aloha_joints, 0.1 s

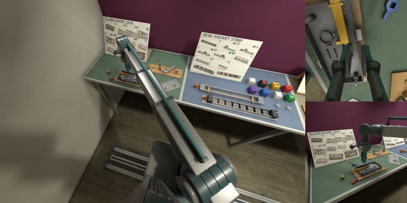R joints -44 92 183 183 0 -92 -39, 640 576 956, 0 0 -100, 99 -12 0, 15. Torso joints 669. Camera 19 189 1642, 48 14 -86, 29 -96 0
[-0.772, 1.601, 0.183, 0.183, 0.003, -1.602, -0.677, 0.16, 0.669]

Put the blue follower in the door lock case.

[-0.763, 1.607, 0.212, 0.212, 0.003, -1.607, -0.413, 0.16, 0.669]
